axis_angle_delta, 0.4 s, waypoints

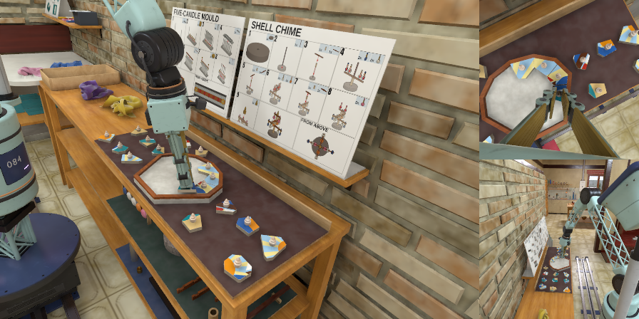R 800 -185 73, 15 3 -99, 16 -99 -1, 15. Base. Camera 975 -872 522, -4 88 -48, 99 8 7

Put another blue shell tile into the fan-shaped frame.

position: 0.1 -0.1 -1.0; gripper: 0.0
base: 0.0 0.0 0.0
